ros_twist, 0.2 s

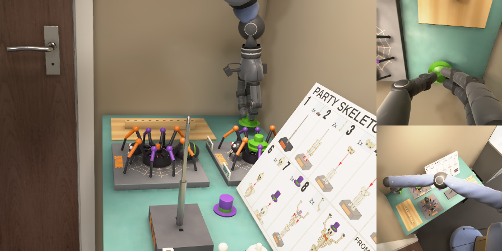R 1075 -291 869, 10 -8 -99, 65 76 0, 9, tips 0 -16 176, 15 12 177, -15 19 178. Base. Camera 20 -826 1276, 75 55 -37, 61 -79 8

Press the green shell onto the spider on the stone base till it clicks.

twist: {linear: {x: 0.000, y: 0.000, z: 0.000}, angular: {x: 0.00, y: 0.00, z: 0.00}}
gripper: {position: 0.000}
thumb: {thumb_x: 0.000, thumb_y: 0.000, thumb_z: 0.000}
index: {index_x: 0.000, index_y: 0.000, index_z: 0.000}
middle: {middle_x: 0.000, middle_y: 0.000, middle_z: 0.000}
cmd_vel: {linear: {x: 0.000, y: 0.000}, angular: {z: 0.00}}
